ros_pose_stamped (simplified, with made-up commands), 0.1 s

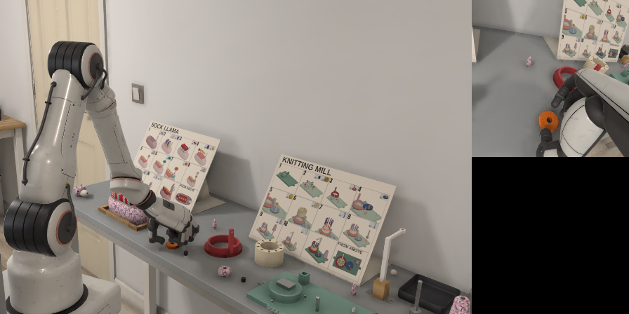R 586 -15 831, 22 13 -97, 50 -86 0, 31, tips 23 30 158, 22 103 160, 9 62 105, -14 57 94, -31 55 84. Base. Camera -669 -732 1552, 89 36 -29, 39 -92 3
pose: {position: {x: 0.5864, y: -0.0153, z: 0.8313}, orientation: {x: -0.958, y: -0.258, z: -0.123, w: 0.034}}
gripper: {position: 0.0309}
thumb: {thumb_x: 0.0225, thumb_y: 0.0303, thumb_z: 0.1582}
index: {index_x: 0.0225, index_y: 0.1029, index_z: 0.1600}
middle: {middle_x: 0.0091, middle_y: 0.0620, middle_z: 0.1053}
ring: {ring_x: -0.0139, ring_y: 0.0572, ring_z: 0.0937}
little: {little_x: -0.0305, little_y: 0.0554, little_z: 0.0843}
base: {forward: 0.0000, left: 0.0000, turn_left: 0.000}

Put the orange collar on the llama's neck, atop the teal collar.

pose: {position: {x: 0.5871, y: -0.0148, z: 0.8221}, orientation: {x: -0.957, y: -0.258, z: -0.124, w: 0.034}}
gripper: {position: 0.0310}
thumb: {thumb_x: 0.0226, thumb_y: 0.0302, thumb_z: 0.1582}
index: {index_x: 0.0223, index_y: 0.1028, index_z: 0.1599}
middle: {middle_x: 0.0091, middle_y: 0.0620, middle_z: 0.1055}
ring: {ring_x: -0.0139, ring_y: 0.0571, ring_z: 0.0929}
little: {little_x: -0.0299, little_y: 0.0560, little_z: 0.0839}
